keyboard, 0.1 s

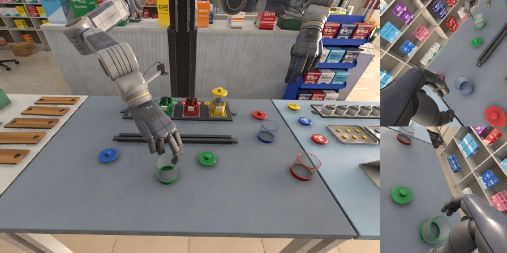R -61 350 326, 1 100 1, 73 0 -69, 74, tips 15 3 124, 24 91 125, 6 91 125, -10 40 66, -22 39 60. L 336 242 558, 0 100 0, 36 0 93, 29, tips 15 -25 125, 23 -69 126, 6 -69 125, -10 -40 66, -21 -39 60. Base. Camera 445, 1 64 77, 100 -2 0

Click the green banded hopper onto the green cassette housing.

R> d1 f5 s5 x1
